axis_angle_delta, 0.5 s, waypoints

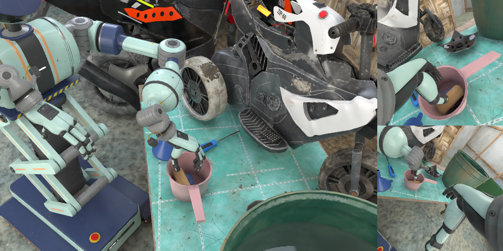R 419 -151 303, 0 0 -100, 97 26 0, 96, tips 15 -25 116, 21 118 117, 4 118 118, -12 119 114. L 623 98 113, 8 -11 -99, -75 -66 1, 43, tips 15 -17 124, 21 -76 126, 4 -76 125, -13 -76 122. Camera 1019 -464 931, -42 60 -68, 81 58 1

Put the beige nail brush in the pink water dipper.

right position: 0.0 0.0 0.0; thumb: 0.0 0.0 0.0; ring: 0.0 0.0 0.0
left position: -2.0 4.7 10.3; rotation: 0.43 0.89 0.14 0.1; gripper: 4.4; thumb: 0.0 0.0 0.0; index: 0.0 0.0 0.0; middle: 0.0 0.1 0.0; ring: 0.0 0.0 0.0
